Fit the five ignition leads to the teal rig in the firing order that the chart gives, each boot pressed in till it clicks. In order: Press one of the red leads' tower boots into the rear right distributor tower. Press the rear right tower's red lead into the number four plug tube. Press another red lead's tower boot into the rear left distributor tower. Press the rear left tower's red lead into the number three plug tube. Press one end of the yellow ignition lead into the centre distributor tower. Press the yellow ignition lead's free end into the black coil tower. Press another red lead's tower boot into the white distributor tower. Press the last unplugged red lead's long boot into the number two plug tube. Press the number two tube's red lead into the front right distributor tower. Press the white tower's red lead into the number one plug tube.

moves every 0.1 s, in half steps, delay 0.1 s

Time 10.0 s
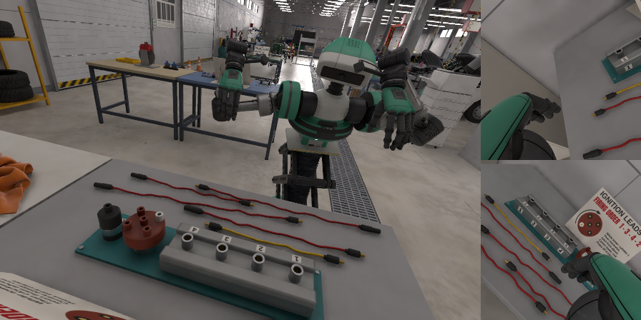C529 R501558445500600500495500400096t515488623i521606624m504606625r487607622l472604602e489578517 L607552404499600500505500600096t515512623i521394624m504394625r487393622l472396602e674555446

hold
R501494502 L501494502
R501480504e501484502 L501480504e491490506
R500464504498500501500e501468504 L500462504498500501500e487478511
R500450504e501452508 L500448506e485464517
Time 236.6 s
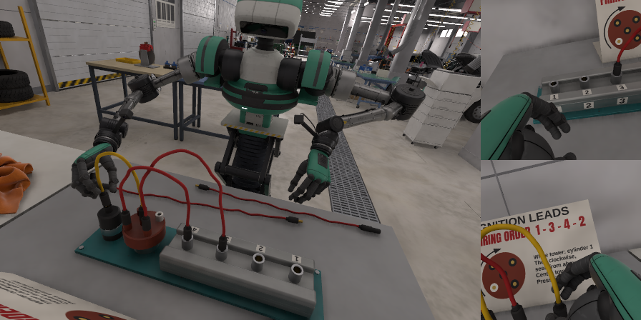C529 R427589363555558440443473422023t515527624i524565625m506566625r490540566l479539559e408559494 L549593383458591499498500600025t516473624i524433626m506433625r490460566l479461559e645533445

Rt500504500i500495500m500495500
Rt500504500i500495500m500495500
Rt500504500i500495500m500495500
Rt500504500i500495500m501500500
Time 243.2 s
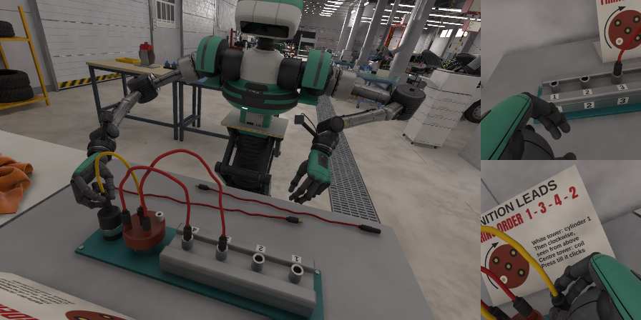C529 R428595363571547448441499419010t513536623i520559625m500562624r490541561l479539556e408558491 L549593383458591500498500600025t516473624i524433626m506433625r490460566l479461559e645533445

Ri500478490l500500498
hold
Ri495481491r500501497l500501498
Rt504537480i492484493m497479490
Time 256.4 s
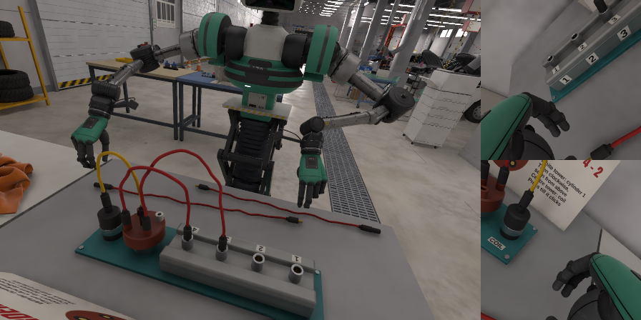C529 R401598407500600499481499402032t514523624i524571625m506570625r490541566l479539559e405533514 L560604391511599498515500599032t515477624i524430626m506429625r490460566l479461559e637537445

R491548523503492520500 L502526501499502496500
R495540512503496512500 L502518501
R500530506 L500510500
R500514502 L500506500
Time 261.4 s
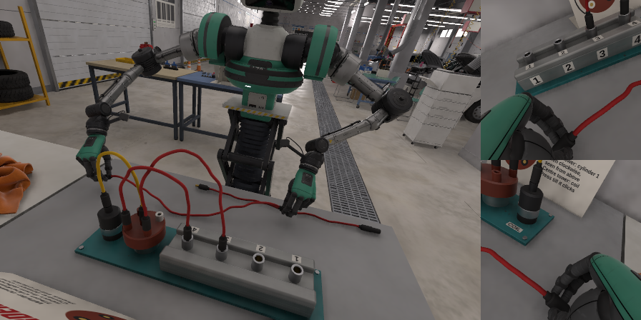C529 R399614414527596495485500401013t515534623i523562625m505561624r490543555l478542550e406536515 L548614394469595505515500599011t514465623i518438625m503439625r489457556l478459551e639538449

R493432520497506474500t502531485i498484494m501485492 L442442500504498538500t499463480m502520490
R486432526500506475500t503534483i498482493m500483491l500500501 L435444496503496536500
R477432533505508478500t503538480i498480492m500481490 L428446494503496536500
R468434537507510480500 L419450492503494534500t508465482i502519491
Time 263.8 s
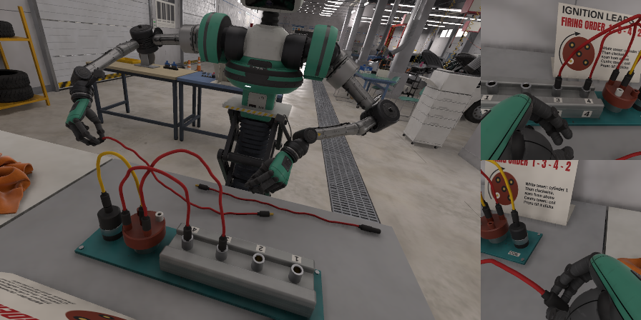C529 R392588426552585493473509404012t518534624i524562625m505560624r489543555l478542551e402515524 L519594392428570505507500600007t515464624i524442626m506442625r490460566l479461560e632548448

hold
hold
hold
L502500501499500496500t500503500i500496500m500497500
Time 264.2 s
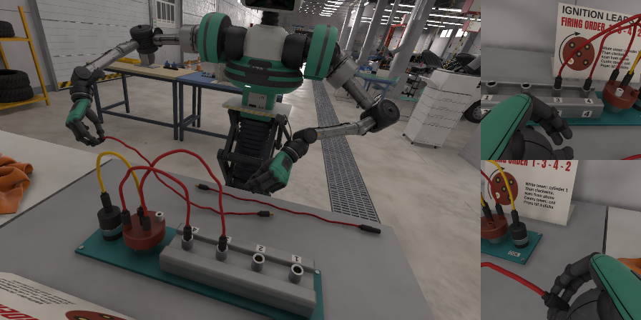C529 R392588426552585493473509404013t516534623i524562625m505561624r489543555l478542551e402515524 L519594392428570505507500600007t515464624i524442626m506442625r490460566l479461560e632548448

L507504502499498490500t500509500i500491500m500491500
Rt499527488m501487494 L511508503499498482500t500512500i500488500m500488500
L514512505500496475500
L516516506500496469500
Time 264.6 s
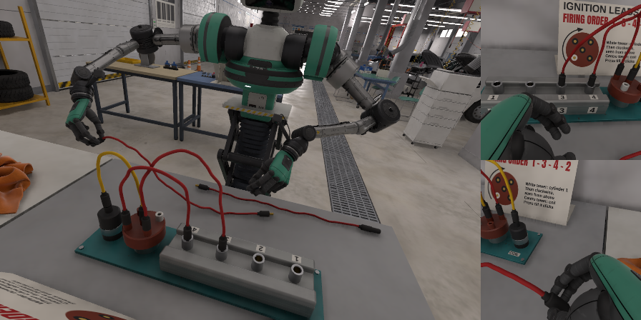C529 R392588426552585493473509404013t516534623i524561625m506562624r489543555l478542551e402515524 L520595392435576504506500600027t515474624i524432625m506432625r490460566l479461560e631548448

L518518506499496465500
L520518505498494461500
L520520505498494461500
L518520508500494461500
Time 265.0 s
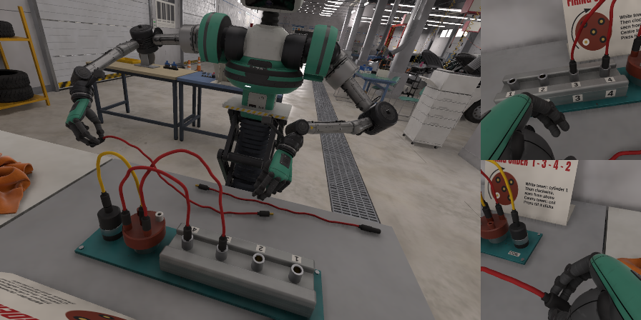C529 R392588426552585493473509404013t515534623i524561625m507562624r489543555l478542551e402515524 L525599393456590501502500600032t515477624i524430626m506429625r490460566l479461560e629550445

L520520507500496461500
L520522507501496463500
L520522505501494463500
L518522506502494460500e461516477
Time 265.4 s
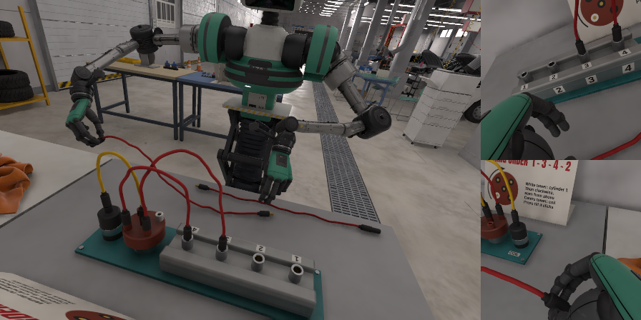C529 R392588426552585493473509404013t515534623i524561625m507562624r489543555l478542551e402515524 L530605394481598500499500600032t515477624i524430626m506429625r490460566l479461560e623553442

L518520506503494462500
L516518504501496465500
L514518505503496470500
L511512503500496477500
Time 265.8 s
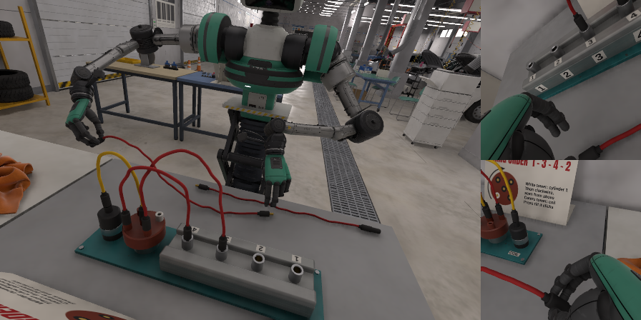C529 R392588426552585493473509404013t515534623i524561625m507562624r489543555l478542551e402515524 L535609395507600500495500600032t515477624i524430626m506429625r490460566l479461560e615557438

L507508504500498485500
hold
hold
L502500500
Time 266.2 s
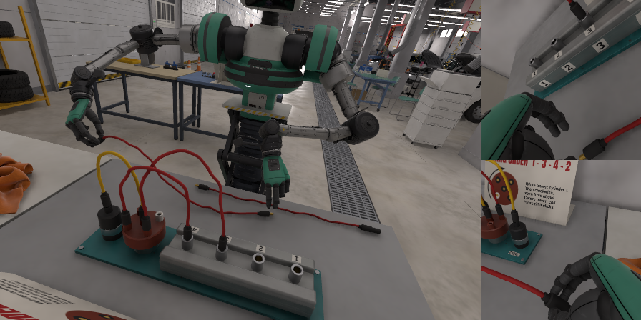C529 R392588426552585493473509404013t515534623i524561625m507562624r489543555l478542551e402515524 L536610395516599501494500600032t515477624i524430626m506429625r490460566l479461560e611558437

hold
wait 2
L495512503
L489528505
L485544508500502500500
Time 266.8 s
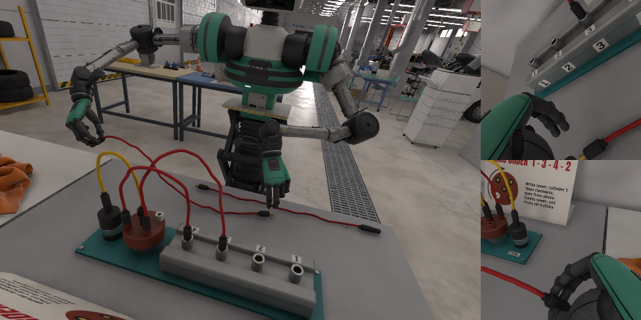C529 R392588426552585493473509404013t515534623i524561625m507562624r489543555l478542551e402515524 L536611396516599501494500600032t515477624i524430626m506429625r490460566l479461560e611558438

L484552508
L491550506
L499542502
Rt502526488m499485494 L504528499
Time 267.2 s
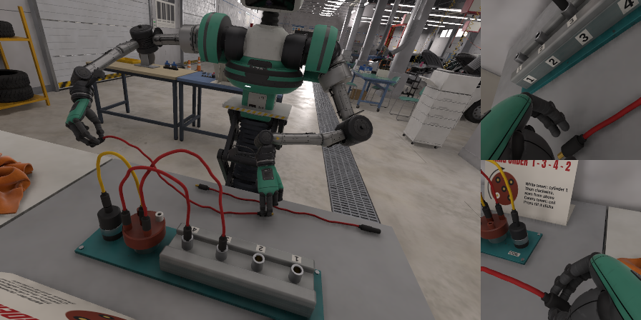C529 R392588426552585493473509404013t515534623i524561625m507562624r489543555l478542551e402515524 L533621397516599501495500600032t515477624i524430626m506429625r490460566l479461560e608562439

L504520499
hold
hold
hold
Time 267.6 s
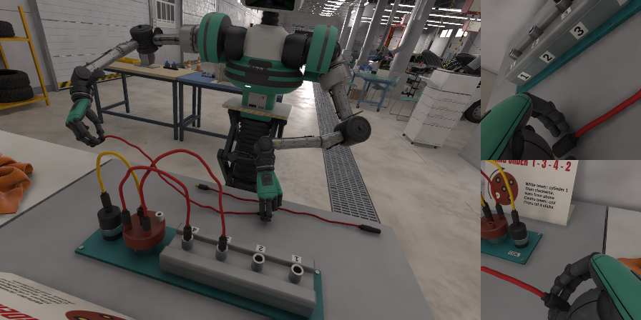C529 R392588426552585493473508404013t515534623i524561625m507562625r489543555l478542551e402515524 L534625397516599500495501600032t515477624i523431625m506429625r490460566l479461560e608563440

Lt500497500i500502500m500502500
L502502501t500491500i500507500m500508500
Lt500488500i500511500m500512500
Lt501492498i500504499m500503499
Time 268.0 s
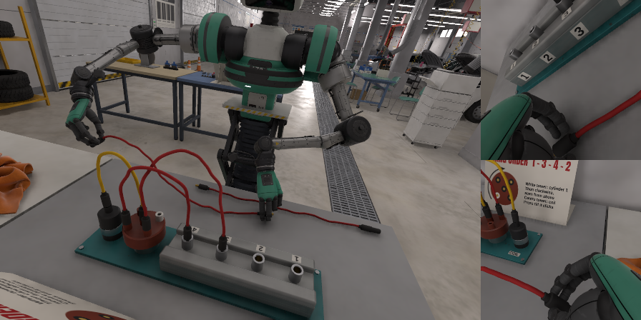C529 R392588426552585493473509404013t515534623i524561625m507562625r489543555l478542551e402515524 L534625397516599500495501600022t515471624i524434625m506434625r490460566l479461560e608563440

Lt503477491i499511496m500510495r500499498l500500498
Lt505463481i497518493m499517491r500500497
Lt505462479i497521492m499520490l501500497
Lt505463480i497522491m499520490r500500497
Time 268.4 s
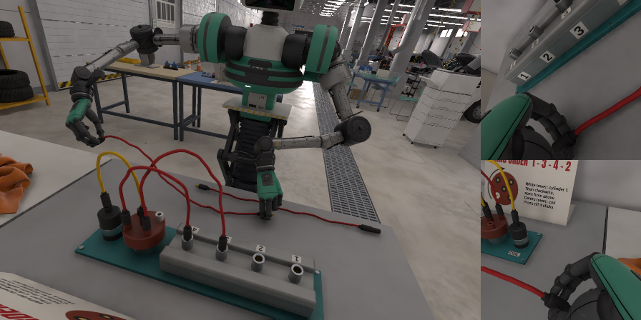C529 R392588426552585493473509404013t515534623i524561625m507562625r489543555l478542551e402515524 L534625397516599500495501600012t516465623i523437625m506437624r490460564l479461558e608563440

L500502502m499521490r500500497l501499498
Lr500500497l500500498
Lt505462479i495519492m495520490r500500497l500500498
hold
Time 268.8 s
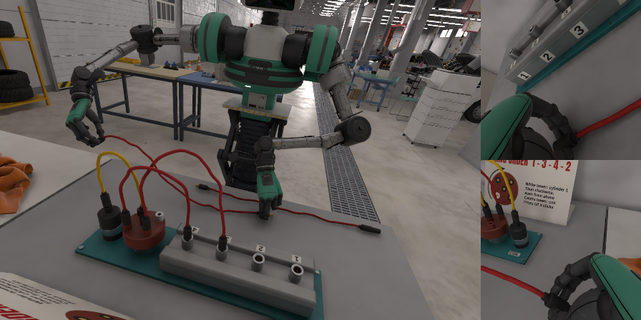C529 R392588426552585493473508404013t515534623i524561625m507562625r489543555l478542551e402515524 L534625397516599500495501600012t515466623i526440624m511438624r491460560l479460555e608563440

Lt506461478r500499497l500499498
hold
L500500502500500502500
L500498502500500506500r499499499l500499498
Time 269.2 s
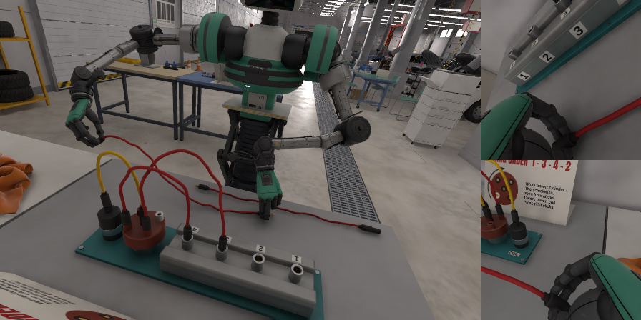C529 R392588426552585493473509404013t515534623i524561625m507562625r489543555l478542551e402515524 L534625397516599500495500600012t514465623i523439624m509438624r491459557l479459553e608563440

R500498500 L498492500500500515500e518490499
R498498500 L494486500499500521500
R499496502 L489480497499500527500t508461478r500498499
R499496502502502500500 L487478497498502533500
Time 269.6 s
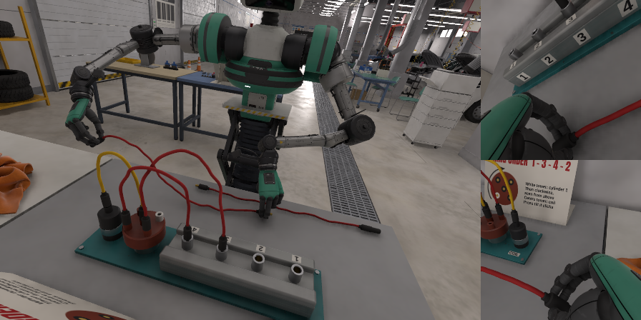C529 R391588426552585493473509404013t515534623i524561625m507562625r489543555l478542551e402515524 L533623397505600500495500600012t514465623i523439624m509438624r490459556l478458551e611561441

R497494503 L485472498497500538500
R495492503502502500500 L481464497497500538500
R489486507502504500500 L471450493497500538500
R486484512503504497500 L464440489497500538500
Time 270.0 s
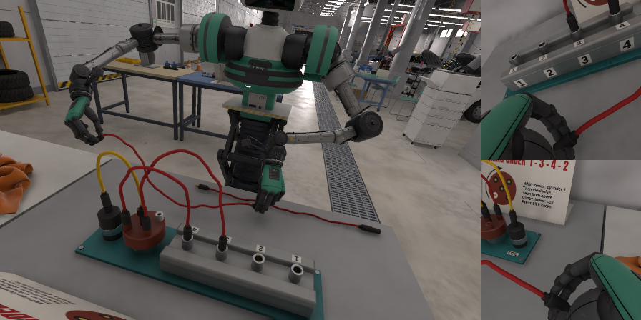C529 R391586426552585493472510405013t515534623i524561625m507562625r489543555l478542551e402514525 L528617396479598499495500600012t517466624i523438625m509439624r490457556l478458551e618558443

R485480512505506497500 L457432486497500538500e514486497
R483480515505506497500 L450430484497500538500e505490495
R481478515506506499500 L448432480497498538500e497498495
R481478515506506499500t503526489i498488496m498485493 L445440479498496540500t503461478m497517491
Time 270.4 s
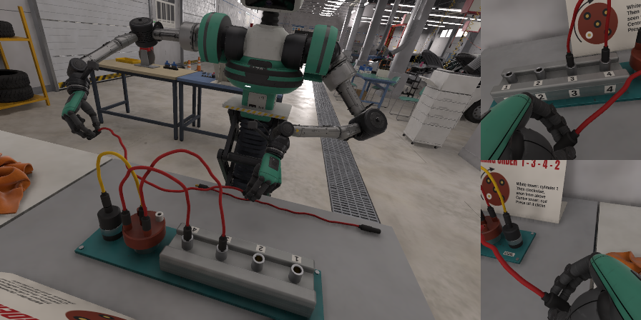C529 R387582429554584494468513406013t515534623i524561625m507562625r489543555l478542551e401509525 L517602393454589497495500600012t518466624i523438625m508440624r490457556l478458551e621556443

R481478515505506497500 L445450477496496540500
R481476515505508497500 L442454474495496538500
R479474516506508499500 L438460468495494536500
R479474516506506499500 L433468463494490534500
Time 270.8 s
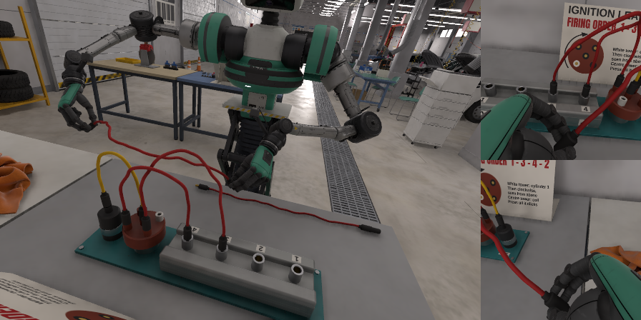C529 R383577432555584494463518409013t517534623i524562625m505561624r489543555l478542551e402503526 L505591388432573494492500600012t518466624i523438625m509440623r490457556l478458551e617559443

R479476516505506497500 L427478457496488532500t502461478
R479476516505506497500 L421486448495488530500e419538498
R483476515505506497500 L415494443495486528500e406534497
R485480512503506497500t501527488i497487495m500486494 L413504444495486522500e397530500
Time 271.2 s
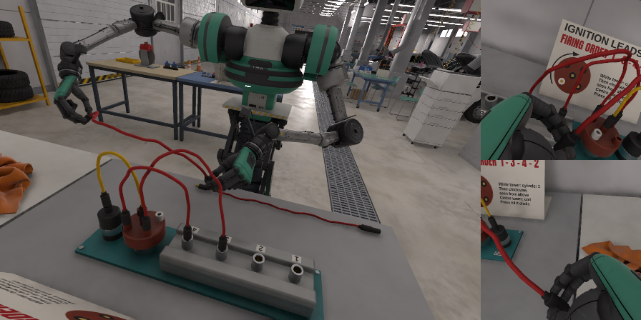C529 R379572435556583495460522411013t517534623i524562625m505561624r489543555l478542551e402498526 L488586378418555486484500599012t518466624i523438625m509440624r490457556l478458551e604566443

R490486509504504499500 L418508447496486517500e397522500
R493492506 L428512452497488511500
R497494503502500500500 L443512463498490507500t501461478i498519492
L461510475497492505500
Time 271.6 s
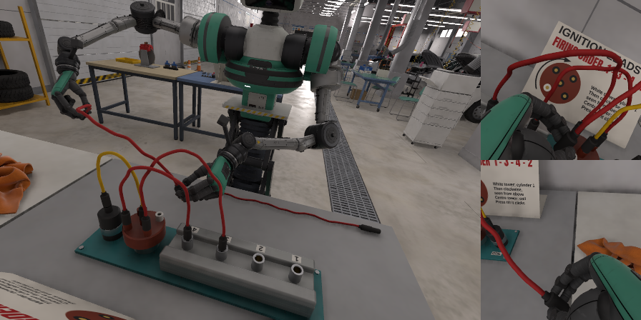C529 R377570437556582495458524413013t517534623i523562625m506561625r489543555l478542551e403495526 L472588367414545478475500597012t518466624i523438625m509440624r490457556l478458551e583571442

R500498502t500526488 L478506487
R500498502
L500500498
R502498500500502500500 Li497518493m496519491
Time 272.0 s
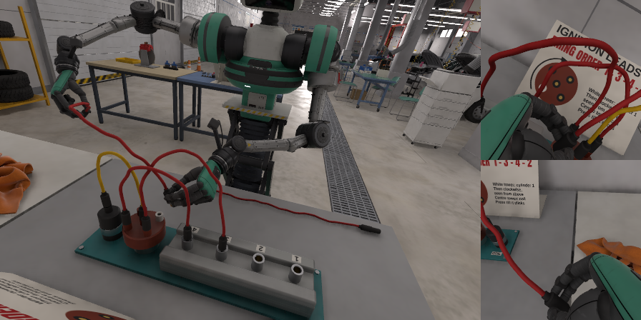C529 R377569437557582495458524413013t516534623i523562625m506561625r489543555l478542551e403495526 L468589364413544476473500596012t515466623i524439625m509439624r490457556l478458551e575571443

hold
hold
hold
Lt505463480i498517493
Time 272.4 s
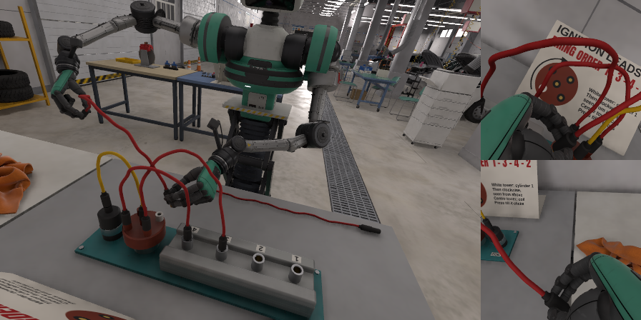C529 R377569437557582495457524413013t516534623i523562625m506561625r489543555l478542551e403495526 L468589364413544475473500596012t514465623i523439625m509438624r490457556l478458551e575571443

hold
L496502501
Rt499526488 L486510502t505464481i497515494
L478516502
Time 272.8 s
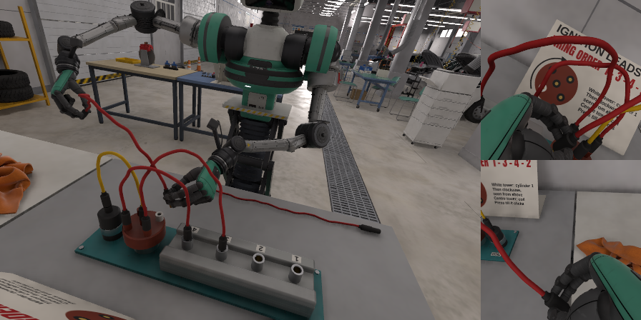C529 R377569437557582495457524413013t516534623i523562625m506561625r489543555l478542551e403495526 L467589364413544475473500596012t514465623i525439625m509438624r490457556l478458551e575571443

L473520501t505465482i496514495
L477518500m496519490
L485512500t505466483
L491508498i497515494m496519491
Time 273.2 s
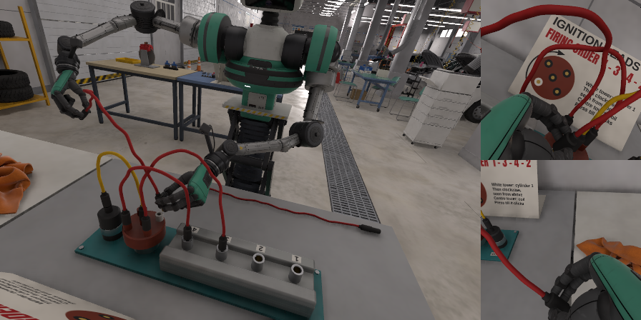C529 R377570437557582495457524413013t515534623i523561625m506562625r489543555l478542551e403495526 L462593364413544476473500596012t514465623i524438625m508438624r490457556l478458551e569571444

L491506498
L491506496t506465481i498517493m499517492
L491504496t505463480i498519492m502514493
L491506496t505462479i497519492m502514493
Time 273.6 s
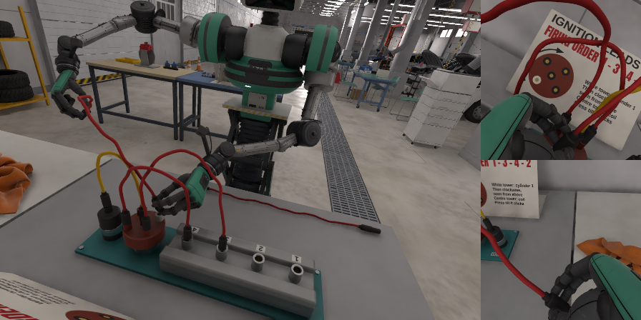C529 R377569437557582495457524413013t515534623i523561625m506562625r489543555l478542551e403495526 L460595364413544475473500596012t516466623i525438625m504440624r490457556l478458551e567570444

L491506498t504462479i496518492m500516492
L494506500t503462479
L498508500i496519492
L502510501m501516493
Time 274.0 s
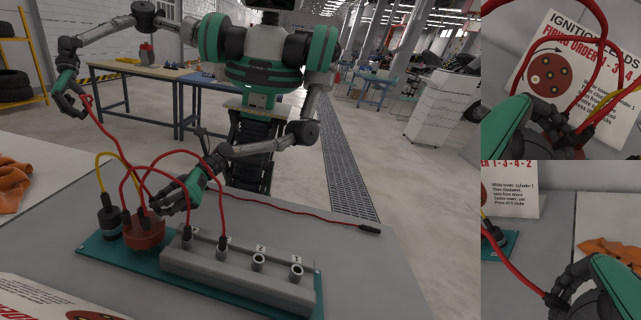C529 R377569437557582495457524413013t515534623i523561625m506562625r489543555l478542551e403495526 L459595363413544475473501596011t517465623i525437625m504439624r490457556l478458551e565570444

L507510502
L509510504i497521491
L513510503m499517492
L513512501
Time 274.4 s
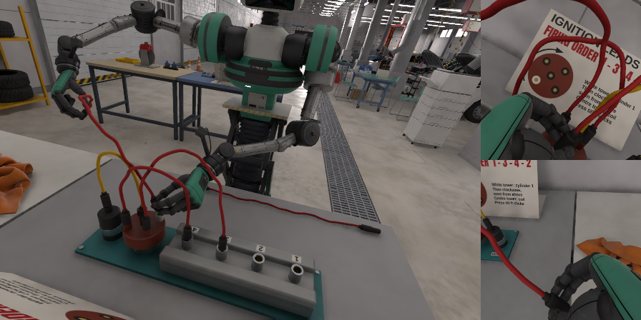C529 R377569437557582495457524413013t515534623i523561625m506562625r489543555l478542551e403495526 L460595364413543475473501596011t517465623i523437625m506439624r490457556l478458551e566570444

L515512500e514500497
L513514501
L508514500t501463480
L502516501
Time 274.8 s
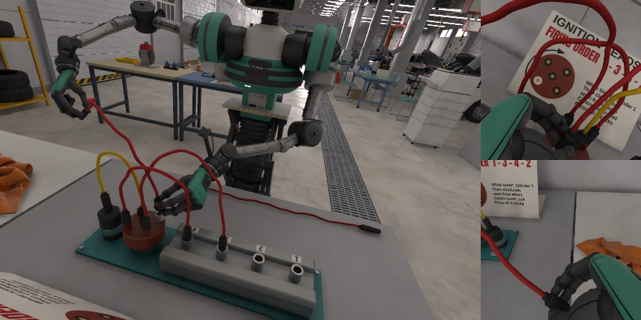C529 R377569437557582495457524413013t515534623i523561625m506562625r489543555l478542551e403495526 L462595364413543475473501596011t518464623i523437625m505440624r490457556l478458551e568570444

L502520500
L502522500t499464480i497522491
hold
hold
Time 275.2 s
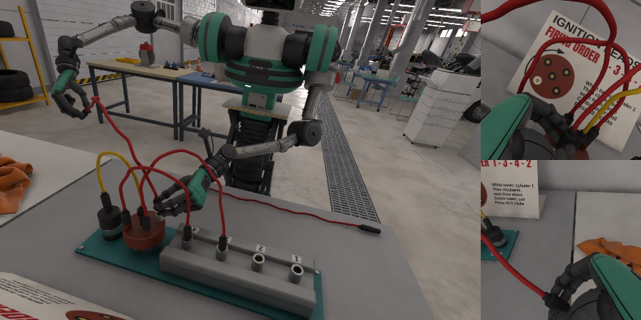C529 R377569437557582495457524413013t515534623i523561625m506562625r489543555l478542551e403495526 L461595363413542475473501596011t519464623i523436625m505439624r490457556l478458551e567570444

Lt497465480i498524490
hold
Rt500526489m500485492
Lt496465480i496522491
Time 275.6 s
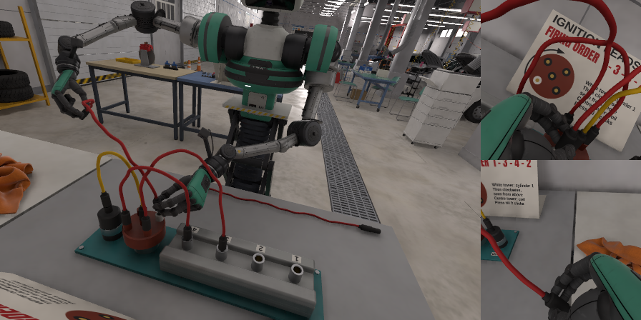C529 R377569438557582495457524413013t515534623i523561625m506562625r489543555l478542551e403495526 L461595364413542475473501596011t519464623i525436625m505439624r490457556l478458551e567570444

hold
hold
L504520501
Lt495465481
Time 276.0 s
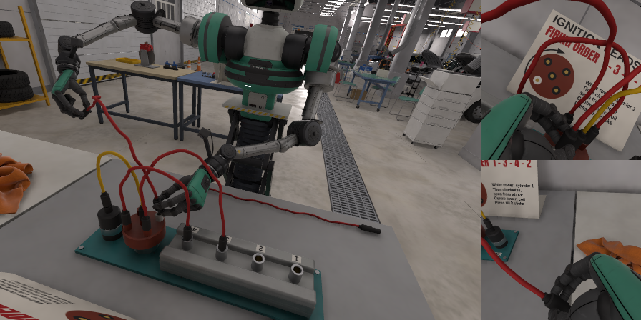C529 R377569438557582495457524413013t515534623i523561624m507562624r489543555l478542551e403495526 L461595364413542475473501596011t519464623i525436625m505439624r490457556l478458551e567570444

hold
hold
Rt501526489i499489496m498485493 L504514501
L504508499
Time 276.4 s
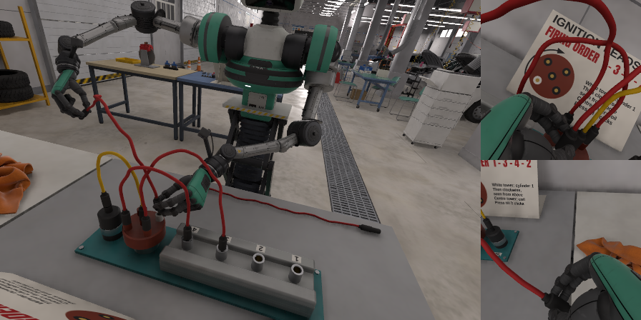C529 R377569438557582495457524413013t515534623i524561624m507562624r489543555l478542551e403495526 L461595364413542475473501596011t518464623i525436625m505439624r490457556l478458551e567570444

L504504499t494465481
L504502499
L505502497
L505504495
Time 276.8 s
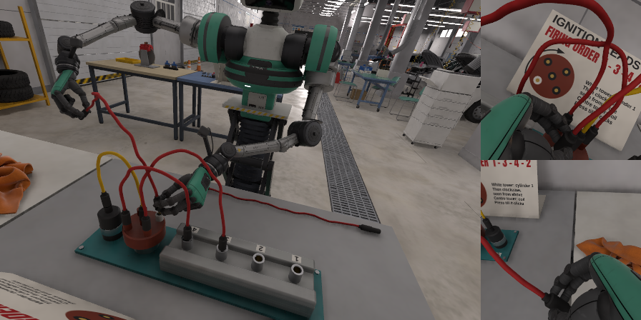C529 R377569437557582495457524413013t515534623i524561624m505562624r489543555l478542551e403495526 L461594364413543476473500596011t514465623i524438625m505438625r490457556l478458551e568570444

L506506492
Lt502465482i497517493m500519491
L504506493
L504508493
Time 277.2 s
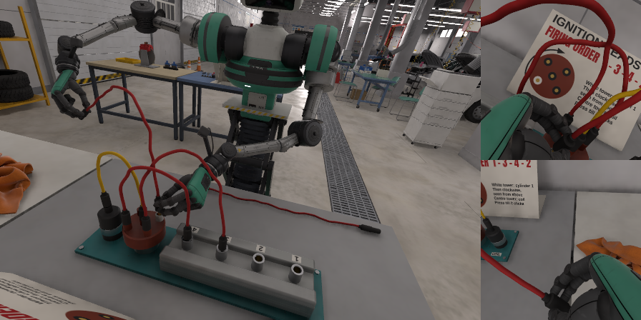C529 R377569437557582495457524413013t515534623i524561624m505562624r489543555l478542551e403495526 L461594364413543476473500596011t510465623i524440624m505437625r490457556l478458551e568570444

Lt503466482i497516493
L507510494
L505512497497498497500
L506514499495500495500t504465482m500518491
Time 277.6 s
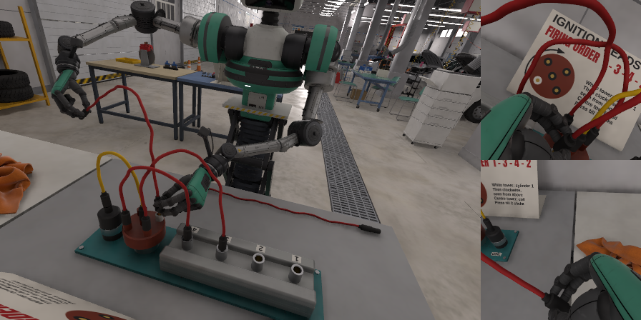C529 R377569438557582495457524413013t515534623i524561624m505562624r489543555l478542551e403495526 L461595363413543476473500596011t511465623i525440624m505438625r490457556l478458551e568570444

L504516501493500496500
L504518501493498498500
L504520499495498497500
L505522497
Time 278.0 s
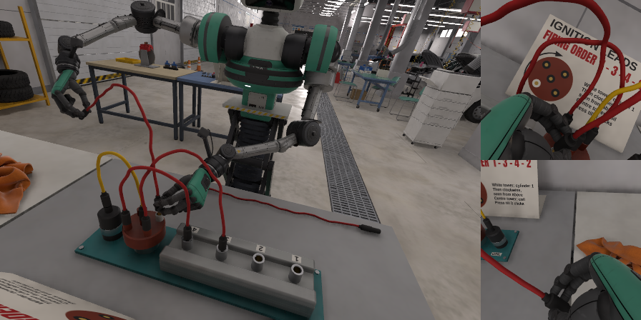C529 R377569438557582495457524413013t515534623i524561624m505562624r489543555l478542551e403495526 L461595364413543473473506596011t512465623i525440624m506438625r490457556l478458551e567571445

Lt504465482
hold
hold
Rt502527489i497489496 L505520497
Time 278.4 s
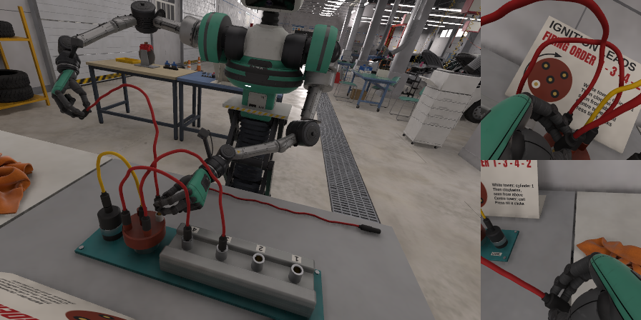C529 R377569438557582495457524413013t515534623i524561624m505562624r489543555l478542551e403495526 L461596364414543473473507596011t513465623i525440624m506438625r490457556l478458551e567571446

hold
Lt504465482
hold
hold
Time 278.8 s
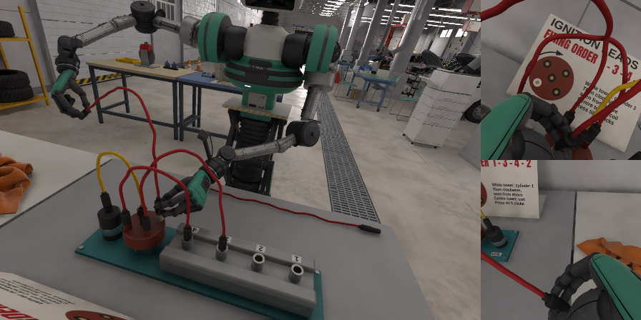C529 R377569437557582495457524413013t515534623i523561625m505562624r489543555l478542551e403495526 L461597364414543473473506596011t513465623i525439624m506438625r490457556l478458551e567571446

R500500498 Lt505464482i496517493m499518491
hold
hold
hold
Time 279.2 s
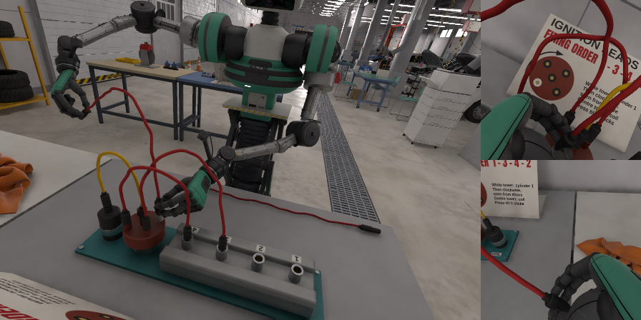C529 R377569437557582495457524413013t515534623i523561625m505562624r489543555l478542551e403495526 L462597364414543473473506596011t514465623i525439624m506438625r490457556l478458551e567571446

hold
hold
L503502497
L503496495
L505496495500494498500
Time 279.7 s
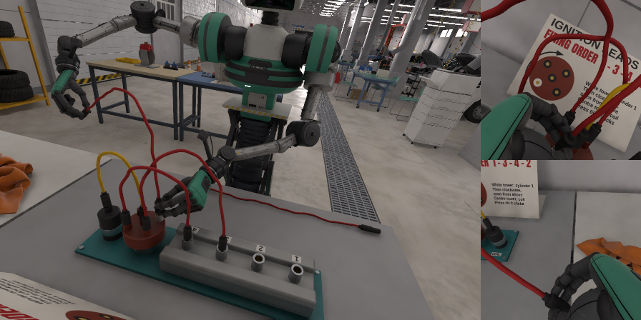C529 R377569437557582495457524413013t515534623i523561625m505562624r489543555l478542551e403495526 L462597364414543473473506596011t514465623i525439624m506439625r490457556l478458551e567571446

L505496495500490500500t505465482i496518492m499517491
L503500495500502500500
L504504493500516500500
L505510495500510498500
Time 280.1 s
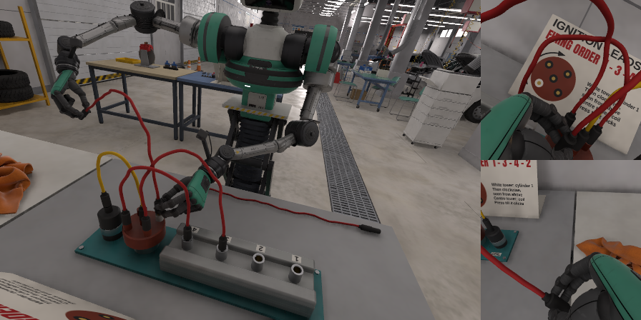C529 R377569437557582495457524413013t515534623i523561625m505562624r489543555l478542551e403495526 L462597363414544473473506596011t514466623i524439624m505440624r490457556l478458551e566571446

L504514499500496500500t504463481i497520492
L502516500500498500500
L504518499500504498500
L502520500500496498500
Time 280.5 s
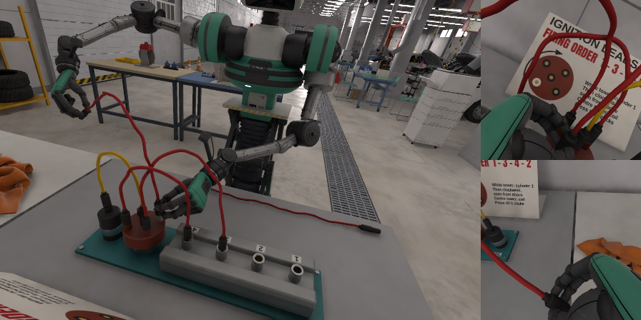C529 R377569437557582495457524413013t515534623i523561625m505562624r489543555l478542551e403495526 L462597363413543475476506597011t516465624i524438625m505440624r490457556l478458551e567571446

L502522501501482498500
L503524503503478497500t501465481m500515493e473506523
L502524501501484498500e484502508
L502522500501500498500t500466482i496520491m500514493e509496485
